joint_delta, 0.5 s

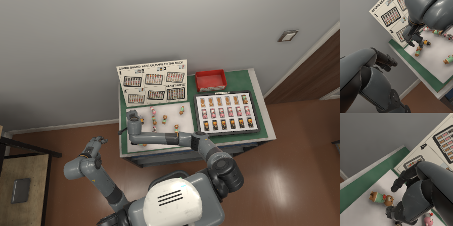R joints 36 11 -59 84 2 -78 73, 572 56 957, 0 1 -100, 100 -7 0, 16, tips 17 23 123, 26 69 125, 6 43 75, -13 40 67. L joints -2 1 6 144 22 -109 -19, 419 249 1112, 0 -1 -100, -89 45 0, 96, tips 17 13 122, 29 -106 123, 6 -107 125, -18 -107 121. Torso joints 812. Base. Camera 129 -19 2093, 33 -13 -93, -39 -92 -1

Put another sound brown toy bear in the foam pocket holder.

R526464465391503566537497t500503500i500497500m500500500r500500500 L501500499500500499501500 B500500500
